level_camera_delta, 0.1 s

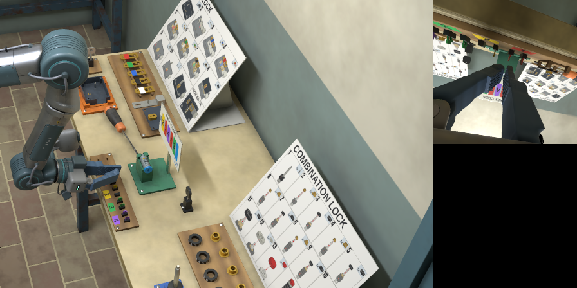R -99 1463 1361, 90 27 35, -36 0 93, 4. Camera 1515, 8 69 71, 99 -12 0

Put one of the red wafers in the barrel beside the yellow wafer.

R498504499500500500503
